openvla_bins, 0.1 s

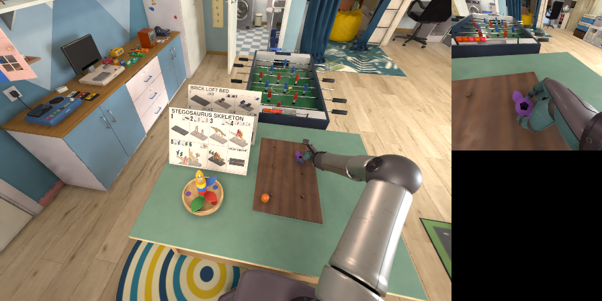R 405 40 1021, -35 33 88, 71 -52 48, 22, tips 15 21 124, 15 72 125, 7 44 71, -10 40 63, -21 39 57. Base. Camera 812, 0 -68 -74

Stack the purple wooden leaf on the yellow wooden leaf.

128 125 125 128 128 128 19 127 129 128 128 127 128 128 128 127 128 128 127 128 128 127 128 128 128
